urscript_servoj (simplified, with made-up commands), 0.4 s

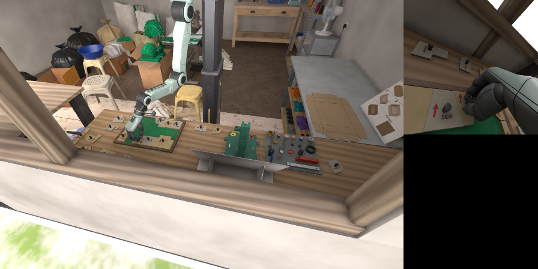R joints -72 12 88 -7 -64 12, 260 558 34, -1 0 -100, 48 88 0, 6, tips 20 43 148, 31 68 150, 8 67 150, -13 51 70. Torso joints 738. Base. Camera -362 1271 886, 19 -69 -70, -97 -24 -2
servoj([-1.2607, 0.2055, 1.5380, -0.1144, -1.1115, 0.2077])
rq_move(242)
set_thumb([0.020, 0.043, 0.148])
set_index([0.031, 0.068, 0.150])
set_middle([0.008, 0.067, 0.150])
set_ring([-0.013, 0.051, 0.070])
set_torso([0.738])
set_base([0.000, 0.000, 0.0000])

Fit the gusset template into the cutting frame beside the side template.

servoj([-1.2601, 0.2058, 1.5369, -0.1137, -1.1108, 0.2074])
rq_move(224)
set_thumb([0.020, 0.038, 0.149])
set_index([0.031, 0.072, 0.150])
set_middle([0.008, 0.073, 0.150])
